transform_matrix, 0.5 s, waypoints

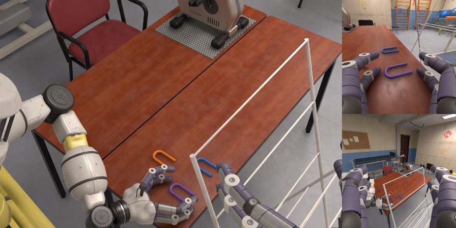R 509 -453 1491, 55 83 -8, 83 -55 3, 202, tips 29 -117 235, 29 116 235, -29 116 235, -29 -116 235. L 659 -16 757, 94 -21 -25, -22 -98 0, 129, tips 29 78 235, 29 -77 235, -29 -78 235, -29 77 235. Camera 71 -621 2126, 45 49 -74, 71 -70 -3
right matrix: 0.024 0.835 0.550 0.509 0.082 -0.550 0.831 -0.453 0.996 0.025 -0.082 1.491; gripper: 0.202; thumb: 0.029 -0.117 0.235; index: 0.029 0.116 0.235; middle: -0.029 0.116 0.235; ring: -0.029 -0.116 0.235
left matrix: 0.245 -0.220 0.944 0.659 -0.056 -0.976 -0.213 -0.016 0.968 0.000 -0.251 0.757; gripper: 0.129; thumb: 0.029 0.078 0.235; index: 0.029 -0.077 0.235; middle: -0.029 -0.078 0.235; ring: -0.029 0.077 0.235

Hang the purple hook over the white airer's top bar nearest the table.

right matrix: 0.025 0.835 0.550 0.510 0.082 -0.550 0.831 -0.453 0.996 0.025 -0.082 1.491
left matrix: 0.238 -0.220 0.946 0.658 -0.053 -0.976 -0.213 -0.015 0.970 0.001 -0.244 0.757; gripper: 0.112; thumb: 0.029 0.066 0.235; index: 0.029 -0.065 0.235; middle: -0.029 -0.066 0.235; ring: -0.029 0.066 0.235
